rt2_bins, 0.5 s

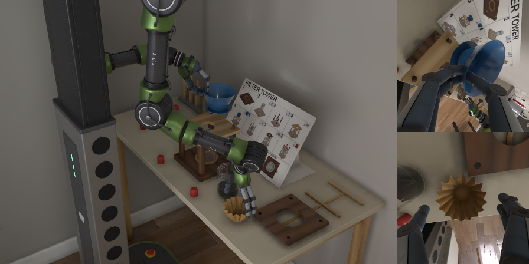R 264 -346 79, 0 -1 -100, -5 -100 1, 126, tips 0 -73 145, 12 72 147, -12 72 147. L 396 56 300, 38 -39 -84, 58 -61 54, 0, tips 0 8 145, 12 -6 146, -12 -6 146. Base. Camera -596 -1386 1170, 48 71 -52, 83 -56 0

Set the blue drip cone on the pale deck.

0 128 128 128 128 128 128 0 128 128 128 128 128 128 128 128 128 95 124 102 125 125 130 255 128 128 128 128 128 128 128 128 128 128 128 128
